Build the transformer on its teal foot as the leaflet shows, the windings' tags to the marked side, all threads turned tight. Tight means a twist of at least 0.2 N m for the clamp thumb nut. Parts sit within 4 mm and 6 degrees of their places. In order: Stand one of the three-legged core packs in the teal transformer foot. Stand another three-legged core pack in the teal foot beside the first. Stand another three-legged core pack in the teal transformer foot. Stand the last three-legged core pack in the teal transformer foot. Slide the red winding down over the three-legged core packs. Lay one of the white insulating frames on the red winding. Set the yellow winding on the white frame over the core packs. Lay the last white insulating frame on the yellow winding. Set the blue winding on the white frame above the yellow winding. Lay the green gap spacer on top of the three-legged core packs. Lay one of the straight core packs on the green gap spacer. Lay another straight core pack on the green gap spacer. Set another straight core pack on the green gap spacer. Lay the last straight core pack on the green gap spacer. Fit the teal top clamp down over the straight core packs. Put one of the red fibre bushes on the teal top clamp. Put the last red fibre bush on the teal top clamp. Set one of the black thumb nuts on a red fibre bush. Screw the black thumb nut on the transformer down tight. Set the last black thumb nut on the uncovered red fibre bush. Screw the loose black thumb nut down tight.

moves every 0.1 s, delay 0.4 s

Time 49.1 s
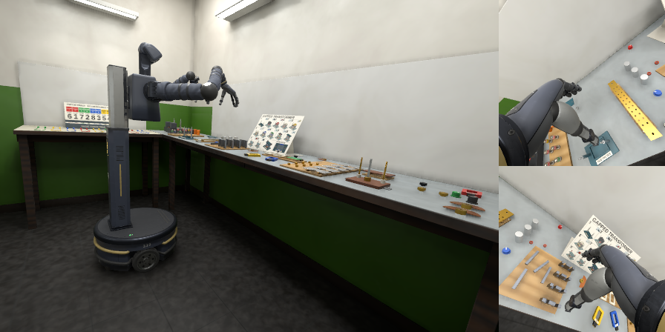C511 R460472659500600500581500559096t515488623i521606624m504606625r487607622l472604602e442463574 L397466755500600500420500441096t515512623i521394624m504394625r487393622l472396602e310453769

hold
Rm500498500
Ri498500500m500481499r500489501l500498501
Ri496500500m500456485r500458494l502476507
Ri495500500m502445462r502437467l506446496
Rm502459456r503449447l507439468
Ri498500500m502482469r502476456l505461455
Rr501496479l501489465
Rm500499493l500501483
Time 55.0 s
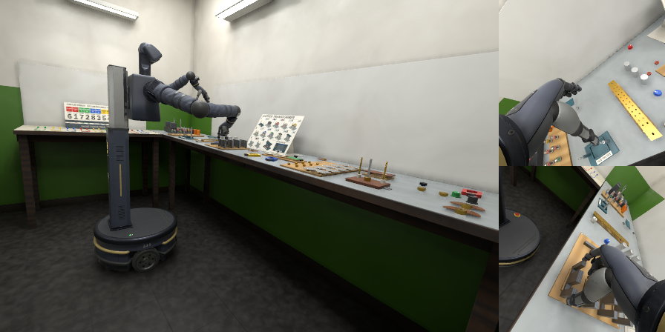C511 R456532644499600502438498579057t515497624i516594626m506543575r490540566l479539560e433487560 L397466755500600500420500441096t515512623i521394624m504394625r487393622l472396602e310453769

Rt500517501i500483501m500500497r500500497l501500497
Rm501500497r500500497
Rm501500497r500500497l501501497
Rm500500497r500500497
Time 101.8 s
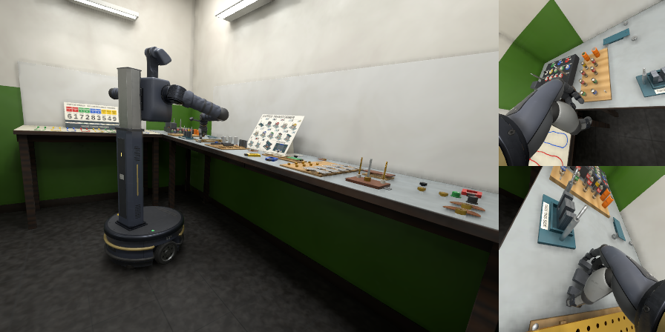C511 R396545756500600501474499597057t515498624i515595625m507544575r490540566l479539560e451490668 L305496793500600500458500409019t515477624i515429625m507456575r490460566l478461560e222465738

Rt500514501i500485501m500500497r500500497
Rt501516501i501484501m500500497l501500497
Rt501517501m500500497r500500497
Rm500500497r500500497l501500497
Rm500500497
Rm500500497r500500497l500500498
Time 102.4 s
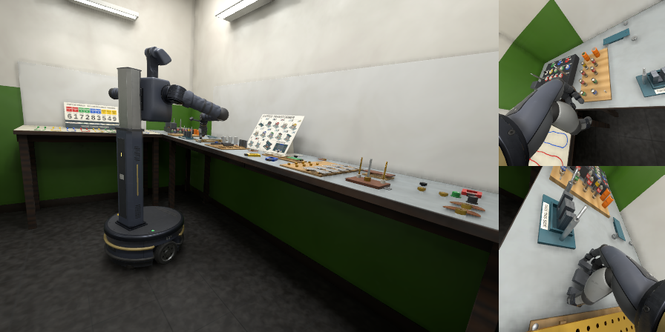C511 R396545756500600501474499597055t515499624i515593626m507544572r490540563l479539558e451489668 L305496793500600500458500409019t515477624i515429625m507456575r490460566l478461560e222465738

Rm500500497r500500497l500500498
R500499500
R500496500m500500497r500501498l500501498
R500492500
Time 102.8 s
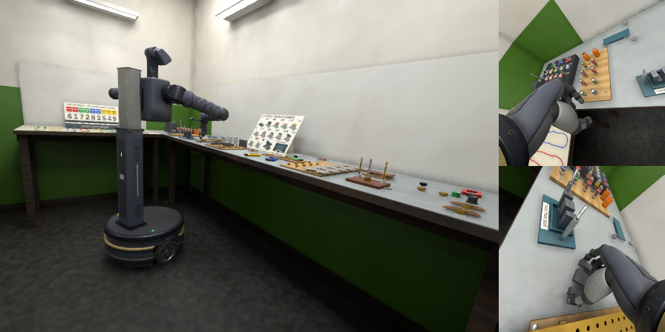C511 R396545756500600501474499597054t515499624i516593626m507544568r490540560l479540555e451489668 L305496793500600500458500409019t515477624i515429625m507456575r490460566l478461560e222465738

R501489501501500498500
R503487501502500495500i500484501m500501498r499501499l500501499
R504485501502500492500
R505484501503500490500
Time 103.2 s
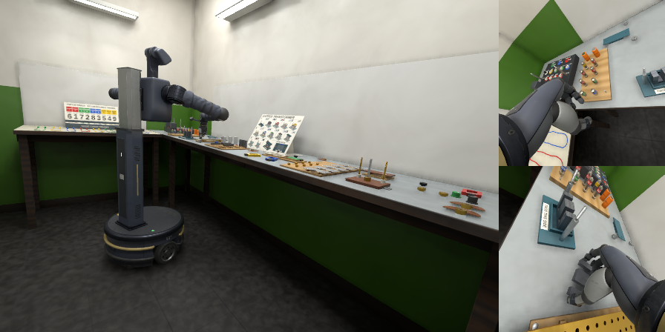C511 R396543756500600501474499597054t515500625i516593626m507544565r491541558l479540553e451489668 L305496793500600500458500409019t515477624i515429625m507456575r490460566l478461560e222465738

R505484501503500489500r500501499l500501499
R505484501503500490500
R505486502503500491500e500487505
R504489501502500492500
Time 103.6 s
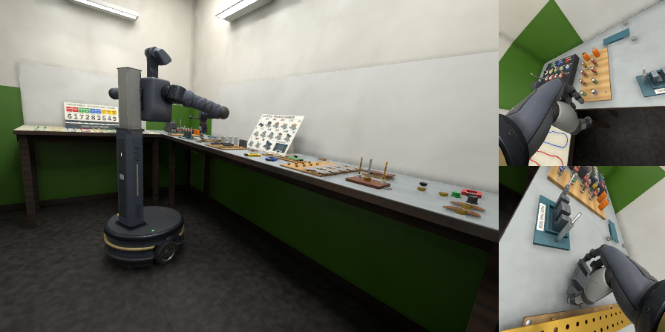C511 R399537757513599505474499597054t516500625i515593626m507545563r490541557l478541552e451485669 L305496793500600500458500409019t515477624i515429625m507456575r490460566l478461560e222465738

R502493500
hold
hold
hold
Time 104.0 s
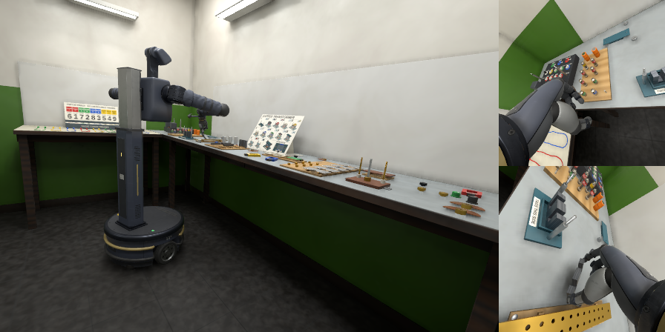C511 R401532758525597508474499596055t516500625i515593626m507545563r490542556l478542551e451481671 L305496793500600500458500409019t515477624i515429625m507456575r490460566l478461560e222465738

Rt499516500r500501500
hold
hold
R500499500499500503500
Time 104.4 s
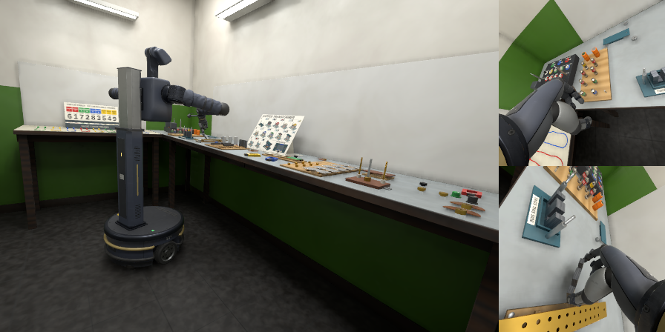C511 R401532758525597508474499596055t516500625i515593626m507545563r490542556l478542551e451480672 L305496793500600500458500409019t515477624i515429625m507456575r490460566l478461560e222465738

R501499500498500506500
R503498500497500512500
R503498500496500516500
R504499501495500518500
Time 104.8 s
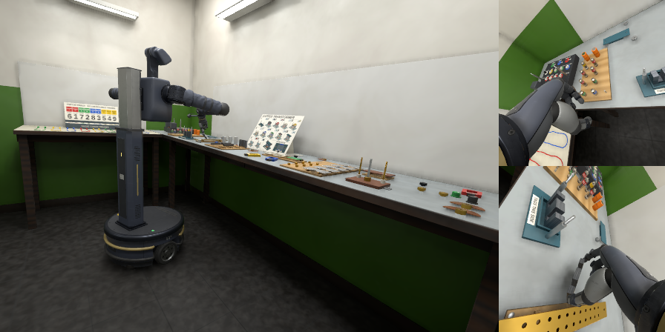C511 R401532758523597507474499596055t516500624i515593626m507545563r490543556l478542551e451481671 L305496793500600500458500409019t515477624i515429625m507456575r490460566l478461560e222465738

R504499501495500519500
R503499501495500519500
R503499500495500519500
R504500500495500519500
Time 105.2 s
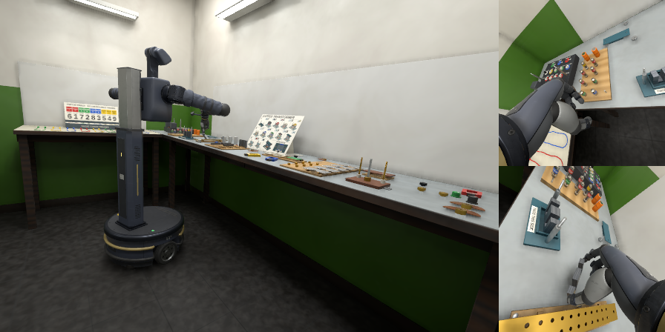C511 R402532758502600502474499597055t515500624i515593626m507545563r490543556l478542551e453482668 L305496793500600500458500409019t515477624i515429625m507456575r490460566l478461560e222465738

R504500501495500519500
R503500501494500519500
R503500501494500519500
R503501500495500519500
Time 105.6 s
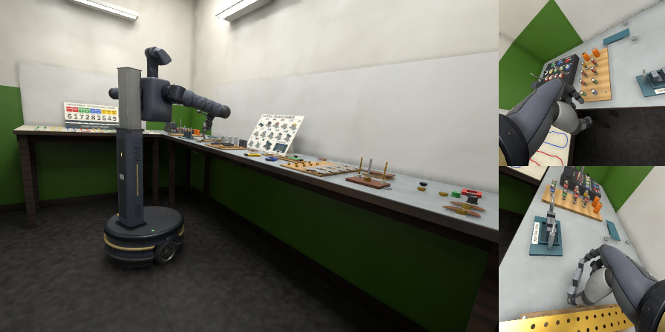C511 R402532758474596494474499597055t514500624i515593626m507545563r490543556l478542551e454486664 L305496793500600500458500409019t515477624i515429625m507456575r490460566l478461560e222465738

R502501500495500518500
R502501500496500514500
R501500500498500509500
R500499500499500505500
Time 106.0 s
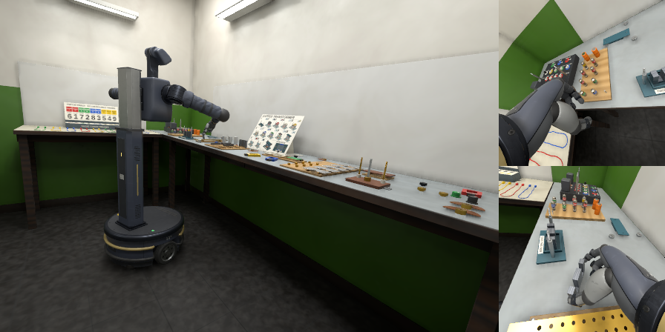C511 R403532758445583487475499597055t514500624i515593626m507545563r490543556l478542551e452493664 L305496793500600500458500409019t515477624i515429625m507456575r490460566l478461560e222465738

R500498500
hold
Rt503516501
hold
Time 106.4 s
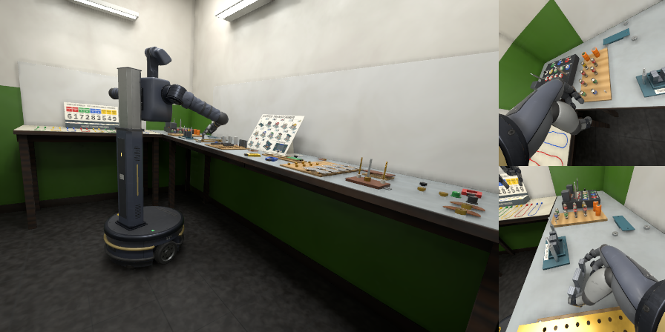C511 R403532758436575484475499597055t513500624i515593626m507545563r490543556l478542551e450497664 L305496793500600500458500409019t515477624i515429625m507456575r490460566l478461560e222465738

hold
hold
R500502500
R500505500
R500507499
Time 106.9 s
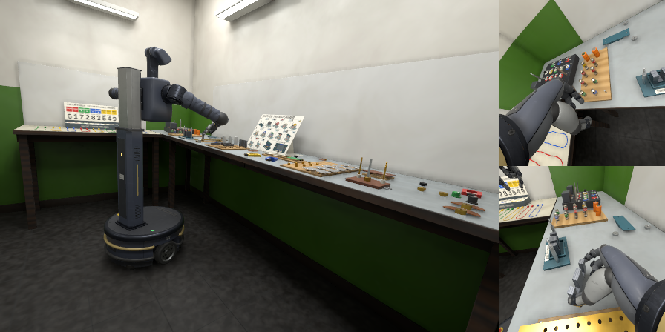C511 R403532758436575484475499597055t514500624i515593626m507545563r490543556l478542551e450497664 L305496793500600500458500409019t515477624i515429625m507456575r490460566l478461560e222465738

R500507499t502512501i501489501
R500504500t500504500i500496500
Rt500499500i500501500
Rt500498500i500502500
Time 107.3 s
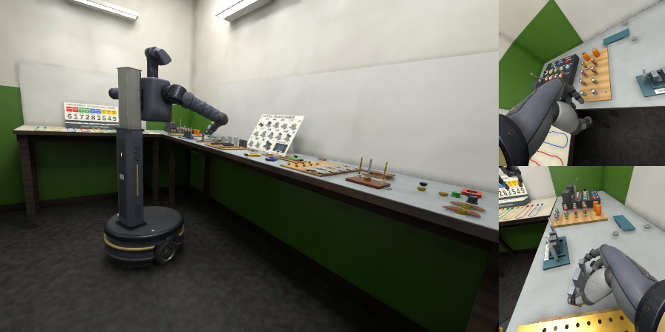C511 R403534758436575484475499597055t514500624i514593626m507545563r490543556l478542551e449498664 L305496793500600500458500409019t515477624i515429625m507456575r490460566l478461560e222465738

Rt500497500i500503500
R500500499t500496500i500504500
Rt500494500i500506500m500499505r500498503l501498502
Rt501495500m500499506r500498506l500499503
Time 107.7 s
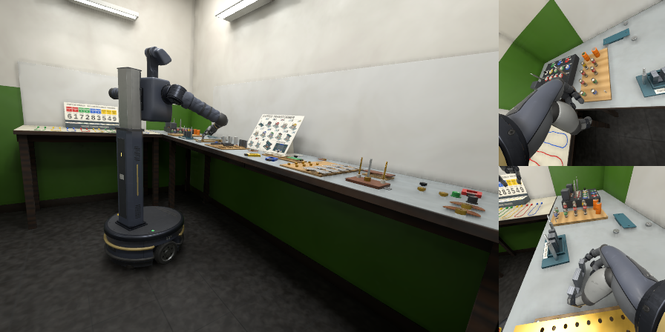C511 R403535758436575484475499597058t514497624i514595625m507545563r490543556l478542551e449499664 L305496793500600500458500409019t515477624i515429625m507456575r490460566l478461560e222465738

Ri501502500m500500506r500500505l500499504
Rt501500500i501501500m500500506r500500503l500499503
Rm500499505r500500502l501497504
Rr500500502l501498503
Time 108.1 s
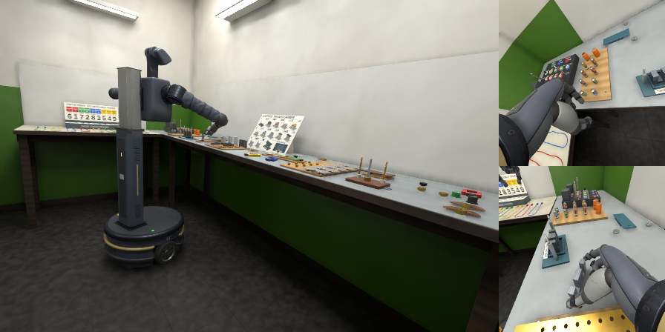C511 R403535758436575484475499597067t514491624i514601625m507544567r490541559l478541553e449499664 L305496793500600500458500409019t515477624i515429625m507456575r490460566l478461560e222465738

R500500500m500500502r500500502l501500504
Rr500500502l500500502
Rl500500501
R500499500r500499501
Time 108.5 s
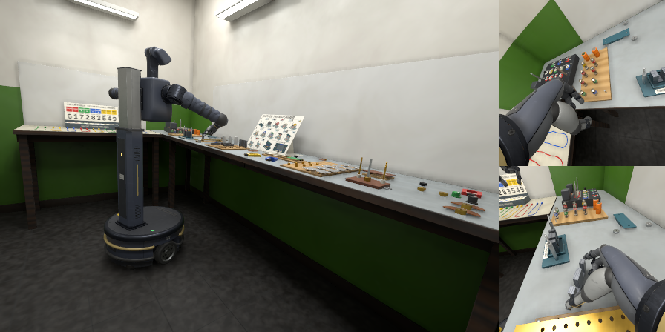C511 R403535758436575484475499597067t515491624i515602625m507543573r490541563l479538557e449499664 L305496793500600500458500409019t515477624i515429625m507456575r490460566l478461560e222465738

R500493500r500499501
R500487500e504491501
R500483500r500500501
R501483499
R505484495500499499500
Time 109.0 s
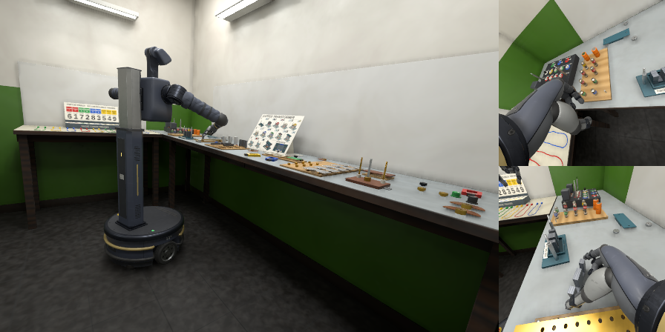C511 R403535758436575484475499597067t515491624i515602625m507544574r490541565l479539559e449498664 L305496793500600500458500409019t515477624i515429625m507456575r490460566l478461560e222465738

R511487488500498497500t500497499i500503499
R522490478502497495500
R532493469503496493500
R540496462503495491500e518488463
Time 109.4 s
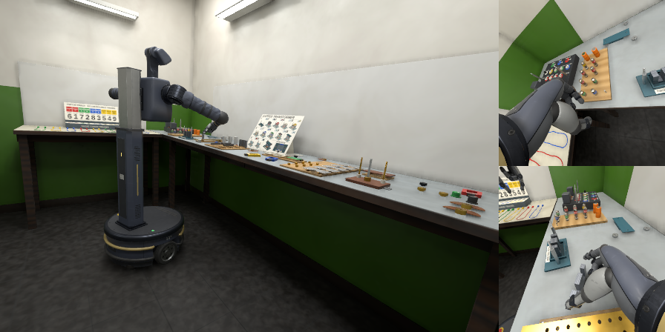C511 R403528758436575484475499597067t515491624i515602625m507544574r490540566l479539559e451494663 L305496793500600500458500409019t515477624i515429625m507456575r490460566l478461560e222465738

R544498457503494490500
R545498456503494490500
R545499456504493491500
R545499456504493491500
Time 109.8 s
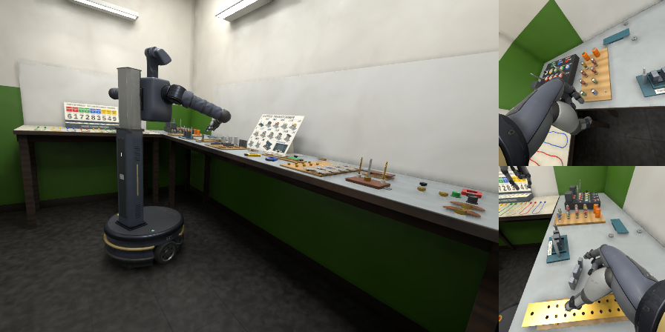C511 R416525745445582483469499595071t515488623i515605624m507544574r490540566l479539559e458490652 L305496793500600500458500409019t515477624i515429625m507456575r490460566l478461560e222465738

R546500456504494490500e506488458
R545500456505494490500e504487460
R545499455505493491500e502485461
R545499455505493491500e500486464
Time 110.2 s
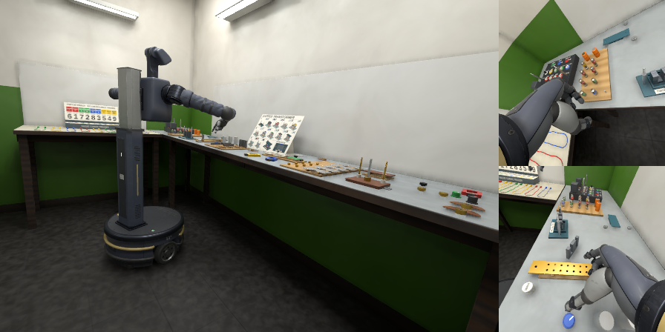C511 R434524728458589484461498592071t515488623i515605624m507544574r490540566l479539559e462487634 L305496793501600500458500409019t515477624i515429625m507456575r490460566l478461560e222465738

R545499456505494491500
R545499456505494491500
R545500455505494491500
R545500455506494491500
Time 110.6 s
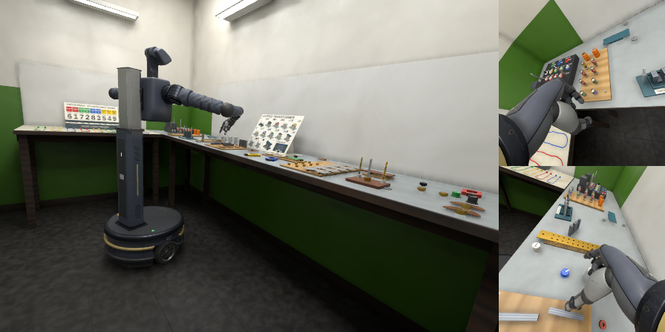C511 R453524709472595488453498588071t515488623i515605624m507544574r490540566l479539559e463480616 L305496793500600500458500409019t515477624i515429625m507456575r490460566l478461560e222465738

R544500457506494491500
R539500461505494492500
R533500468504495494500
R523500478503497496500
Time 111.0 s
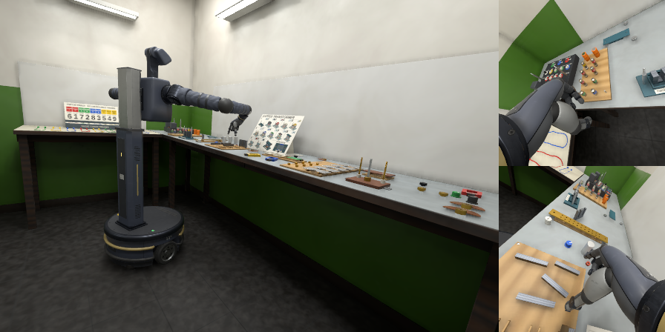C511 R473524690486599494445497583071t515488623i515605624m507544574r490540566l479539559e461476603 L305496793500600500458500409019t515477624i515429625m507456575r490460566l478461560e222465738

R514500487502498497500
R506501494
R502500498
hold
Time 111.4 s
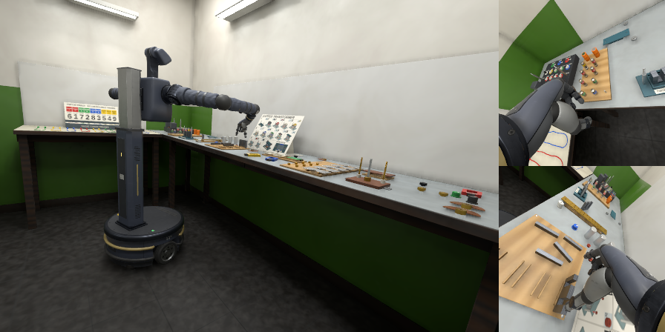C511 R489524674497600501439497579071t515488623i515605624m507544574r490540566l479539559e459473597 L305496793500600500458500409019t515477624i515429625m507456575r490460566l478461560e222465738

hold
hold
hold
hold
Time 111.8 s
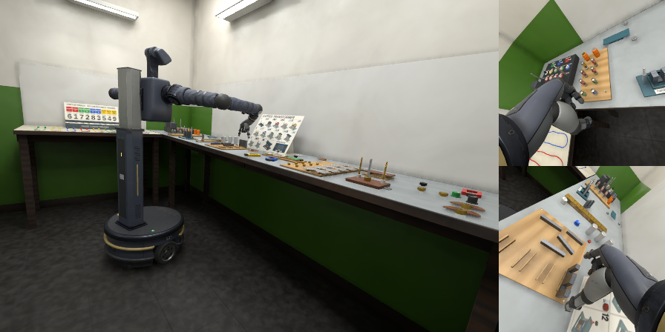C511 R492524672499600502437498578071t515488623i515605624m507544574r490540566l479539559e459473596 L305496793500600500458500409019t515477624i515429625m507456575r490460566l478461560e222465738

R499507500
R499515500
R500518501500501500500
R500517501
R499510500
hold
